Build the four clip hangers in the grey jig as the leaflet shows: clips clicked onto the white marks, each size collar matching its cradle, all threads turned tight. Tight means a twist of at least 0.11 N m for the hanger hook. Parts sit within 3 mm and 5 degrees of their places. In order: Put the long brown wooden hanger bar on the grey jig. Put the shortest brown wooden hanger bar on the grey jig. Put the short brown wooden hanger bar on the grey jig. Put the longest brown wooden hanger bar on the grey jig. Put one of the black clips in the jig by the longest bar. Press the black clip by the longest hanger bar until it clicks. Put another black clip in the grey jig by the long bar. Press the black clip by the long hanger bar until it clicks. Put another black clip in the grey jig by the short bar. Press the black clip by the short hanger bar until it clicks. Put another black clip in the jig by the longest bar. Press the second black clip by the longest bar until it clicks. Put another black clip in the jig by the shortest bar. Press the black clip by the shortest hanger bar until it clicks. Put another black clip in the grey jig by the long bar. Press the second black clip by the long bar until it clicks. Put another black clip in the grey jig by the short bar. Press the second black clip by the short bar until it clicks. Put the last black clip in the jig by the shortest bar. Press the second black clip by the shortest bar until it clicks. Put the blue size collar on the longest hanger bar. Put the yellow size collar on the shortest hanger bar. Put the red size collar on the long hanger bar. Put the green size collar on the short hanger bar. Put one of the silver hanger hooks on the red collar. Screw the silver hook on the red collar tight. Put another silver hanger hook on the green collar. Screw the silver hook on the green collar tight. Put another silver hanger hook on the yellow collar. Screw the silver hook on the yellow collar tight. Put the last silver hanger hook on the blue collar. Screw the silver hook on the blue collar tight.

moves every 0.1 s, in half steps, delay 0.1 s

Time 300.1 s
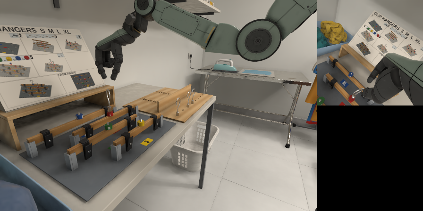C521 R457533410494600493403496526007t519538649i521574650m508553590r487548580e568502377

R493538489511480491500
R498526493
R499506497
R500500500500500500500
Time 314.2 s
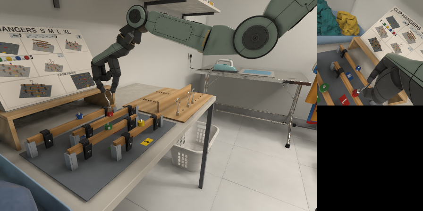C521 R456545408500600499402500519007t519538649i521575650m508552589r487548579e565501375

R500502500503562499500
R501502498501562498500
R501502498501564498500t500501500i500499499
R500502500503566499500
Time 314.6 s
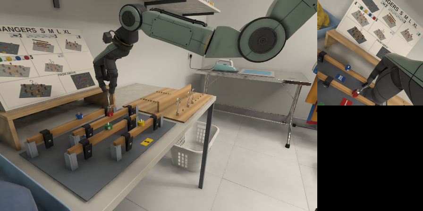C521 R456545408500600499422500562007t519538649i521574650m508552589r487548579e564501369

R501500498503568499500
R501500498501568498500
R500500500501568498500
R500500500501566496500
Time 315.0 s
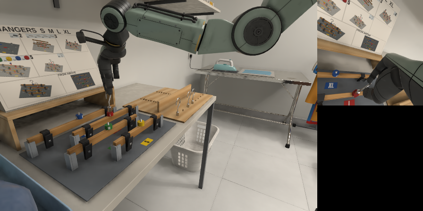C521 R456545408499600499462500593006t519538649i521574650m508552589r487548579e556496365

R501500498501564498500
R503500497502562507500t501501499
R505500497504562520500
R508500496505560523500i500500501
